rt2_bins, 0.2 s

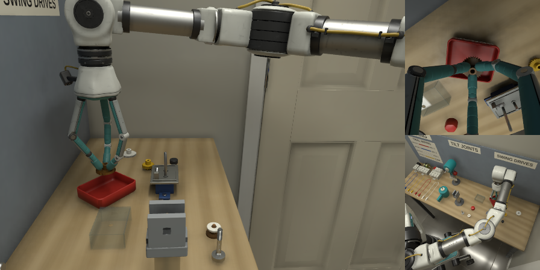R 657 69 72, 0 0 -100, -35 -94 0, 9, tips 0 -10 199, 10 6 199, -10 6 199. Base. Camera 174 432 361, 52 -78 -36, -82 -56 3

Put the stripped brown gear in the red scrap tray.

0 128 128 127 128 128 128 255 128 128 128 128 128 128 128 128 128 128 128 128
